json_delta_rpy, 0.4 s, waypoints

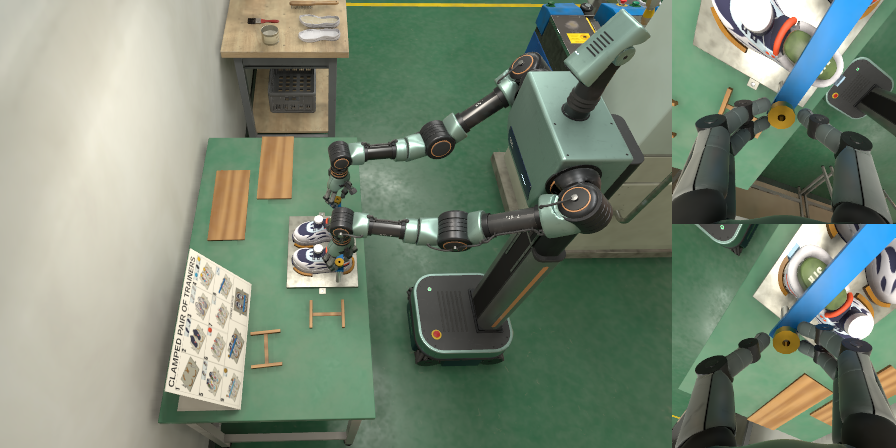R 629 -133 1017, 0 0 -100, 73 68 0, 30, tips 0 -24 145, 12 23 147, -12 23 146. L 630 123 1017, 0 0 -100, -88 -47 0, 29, tips 0 24 145, 12 -23 146, -12 -23 146. Base. Camera 689 819 2323, -3 -54 -84, -100 3 2

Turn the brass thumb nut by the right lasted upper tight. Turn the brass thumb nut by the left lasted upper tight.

{"right": {"position": {"x": 2.3, "y": -0.3, "z": 0.1}, "rotation": {"roll": 0.1, "pitch": 0.0, "yaw": 51.4}, "thumb": {"thumb_x": 0.0, "thumb_y": -0.1, "thumb_z": 0.0}, "index": {"index_x": 0.0, "index_y": 0.1, "index_z": -0.1}, "middle": {"middle_x": 0.0, "middle_y": -0.4, "middle_z": -0.1}}, "left": {"position": {"x": 0.6, "y": -1.3, "z": 0.4}, "rotation": {"roll": 0.1, "pitch": 0.1, "yaw": 51.5}, "thumb": {"thumb_x": 0.0, "thumb_y": 0.4, "thumb_z": 0.0}, "index": {"index_x": 0.0, "index_y": 0.8, "index_z": -0.1}, "middle": {"middle_x": 0.0, "middle_y": 0.0, "middle_z": -0.1}}, "base": {"forward": 0.2, "left": -0.1, "turn_left": 0.0}}
